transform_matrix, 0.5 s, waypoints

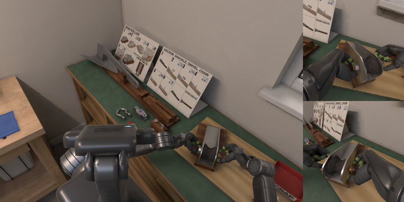R 551 -32 92, -25 56 -79, 91 41 0, 25, tips 15 19 124, 15 74 126, 7 44 74, -10 41 66, -22 39 59. L 507 62 86, 31 -70 -65, -91 -41 0, 8, tips 14 -30 124, 15 -63 125, 7 -45 63, -10 -43 56, -22 -42 51. Base. Camera -58 -176 941, 51 52 -69, 72 -69 1
right matrix: -0.326 0.911 -0.253 0.551 0.717 0.412 0.562 -0.032 0.616 0.002 -0.788 0.092; gripper: 0.025; thumb: 0.015 0.019 0.124; index: 0.015 0.074 0.126; middle: 0.007 0.044 0.074; ring: -0.010 0.041 0.066; little: -0.022 0.039 0.059
left matrix: 0.271 -0.911 0.312 0.507 -0.587 -0.413 -0.696 0.062 0.763 0.005 -0.647 0.086; gripper: 0.008; thumb: 0.014 -0.030 0.124; index: 0.015 -0.063 0.125; middle: 0.007 -0.045 0.063; ring: -0.010 -0.043 0.056; little: -0.022 -0.042 0.051
base: 0.000 0.000 0.000

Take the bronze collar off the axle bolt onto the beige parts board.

right matrix: -0.325 0.911 -0.253 0.550 0.717 0.412 0.562 -0.030 0.616 0.001 -0.787 0.089; gripper: 0.018; thumb: 0.015 0.024 0.124; index: 0.015 0.068 0.126; ring: -0.010 0.041 0.065; little: -0.021 0.039 0.059
left matrix: 0.270 -0.911 0.311 0.507 -0.587 -0.412 -0.697 0.061 0.763 0.006 -0.646 0.086; gripper: 0.000; thumb: 0.019 -0.059 0.112; index: 0.020 -0.034 0.113; ring: -0.011 -0.044 0.055
